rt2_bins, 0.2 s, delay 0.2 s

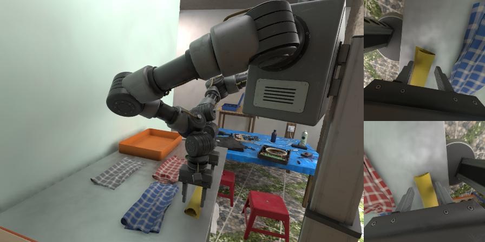R 325 9 35, 0 0 -100, -93 -38 0, 54. L 256 181 35, 0 0 -100, 93 38 0, 54. Base. Camera -73 700 452, 61 -77 -21, -77 -63 8

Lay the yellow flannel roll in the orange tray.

0 128 128 125 128 128 128 129 128 128 125 128 128 128 129 128 128 128
